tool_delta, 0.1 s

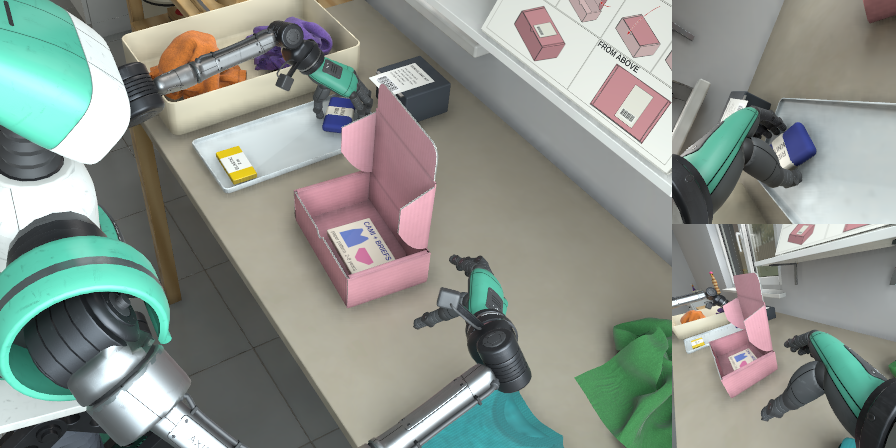R 162 955 824, -51 67 54, 53 -25 81, 96, tips 15 -12 123, 21 105 124, 4 106 126, -12 107 122, -28 105 102. L 17 1072 1405, 4 99 17, -98 1 18, 70, tips 15 -4 124, 21 -88 125, 4 -89 125, -13 -90 122, -27 -92 108. Base. Camera 1871, 1 70 71, 100 -1 0

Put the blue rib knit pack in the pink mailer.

R499501501500500500500t500500500i500500500m500500500r500500500l500499500 L501501508499500500499t501499500i500499500m500500500r500500500l500500500 B500500500
